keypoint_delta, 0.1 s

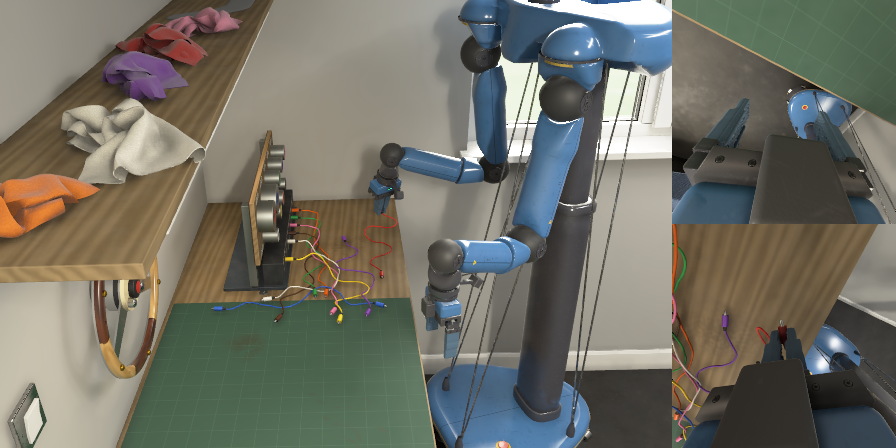R 113 1014 1953, -15 96 24, 83 -1 56, 11. L 211 976 1223, 0 100 0, -27 0 96, 94. Base. Camera 1958, -2 48 88, 100 3 0

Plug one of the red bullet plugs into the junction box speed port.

R492498445501500492479501486 L499500500 B500500500
